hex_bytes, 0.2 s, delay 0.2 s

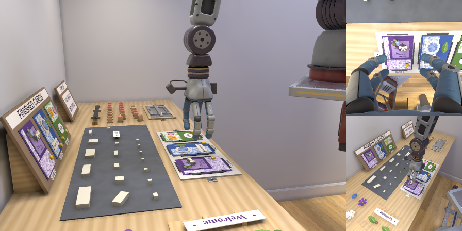R 70 249 821, 1 100 0, -22 1 98, 72, tips 18 -44 145, 18 44 145, -18 44 145, -18 -44 145. Base. Camera 351, 0 24 97, 100 0 0

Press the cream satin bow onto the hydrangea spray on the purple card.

7AB8BC69380080080067C800800800800800800800800800800800800800800800
